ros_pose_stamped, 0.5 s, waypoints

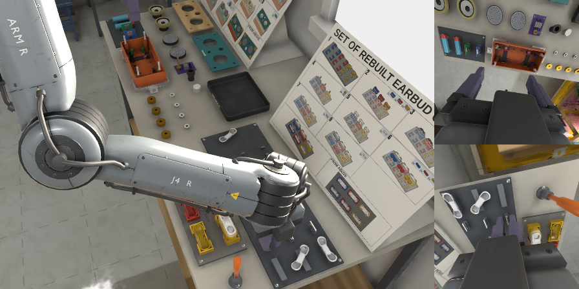R 329 -453 806, 0 0 -100, -100 0 0, 14. L 240 270 945, 0 0 -100, 0 -100 0, 94. Base. Camera 87 -785 1552, 24 61 -75, 93 -36 0
right_pose: {position: {x: 0.3285, y: -0.4530, z: 0.8062}, orientation: {x: 0.707, y: -0.707, z: 0.001, w: 0.002}}
right_gripper: {position: 0.0141}
left_pose: {position: {x: 0.2399, y: 0.2703, z: 0.9454}, orientation: {x: 1.000, y: 0.000, z: 0.000, w: 0.000}}
left_gripper: {position: 0.0940}
base: {forward: 0.0000, left: 0.0000, turn_left: 0.000}

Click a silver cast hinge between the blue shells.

right_pose: {position: {x: 0.3282, y: -0.4530, z: 0.7886}, orientation: {x: 0.707, y: -0.707, z: 0.001, w: 0.002}}
left_pose: {position: {x: 0.2400, y: 0.2703, z: 0.9454}, orientation: {x: 1.000, y: 0.000, z: 0.000, w: 0.000}}
